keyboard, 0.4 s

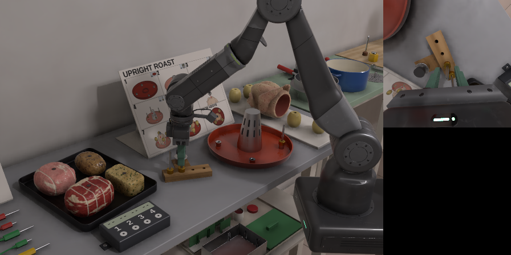R -15 696 1185, 0 100 0, -4 0 -100, 36. Camera 763, 1 45 89, 100 -2 0

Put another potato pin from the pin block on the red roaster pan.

> f24 s1 q14
